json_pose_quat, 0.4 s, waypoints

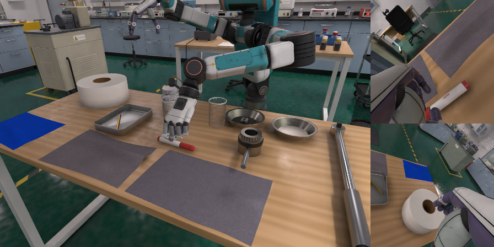R 617 19 299, 0 0 -100, 100 0 0, 93, tips 15 -10 122, 21 103 119, 4 105 123, -13 105 119, -28 101 98. L 624 487 27, 0 0 -100, -75 -66 0, 13, tips 17 -25 104, 17 -70 105, 6 -36 86, -8 -31 78, -18 -32 70. Camera 783 1101 419, -26 -84 -47, -95 31 -3
{"right": {"position": [0.617, 0.019, 0.299], "rotation": [0.000, -0.707, -0.707, 0.001], "gripper": 0.093, "thumb": [0.015, -0.010, 0.122], "index": [0.021, 0.103, 0.119], "middle": [0.004, 0.105, 0.123], "ring": [-0.013, 0.105, 0.119], "little": [-0.028, 0.101, 0.098]}, "left": {"position": [0.624, 0.487, 0.027], "rotation": [0.002, 0.910, -0.414, 0.000], "gripper": 0.013, "thumb": [0.017, -0.025, 0.104], "index": [0.017, -0.070, 0.105], "middle": [0.006, -0.036, 0.086], "ring": [-0.008, -0.031, 0.078], "little": [-0.018, -0.032, 0.070]}}

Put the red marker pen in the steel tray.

{"right": {"position": [0.618, 0.019, 0.299]}, "left": {"position": [0.624, 0.488, -0.003], "rotation": [0.002, 0.912, -0.409, 0.000], "gripper": 0.017, "thumb": [0.017, -0.022, 0.104], "index": [0.017, -0.073, 0.105], "middle": [0.006, -0.036, 0.087], "ring": [-0.009, -0.031, 0.077], "little": [-0.018, -0.032, 0.071]}}
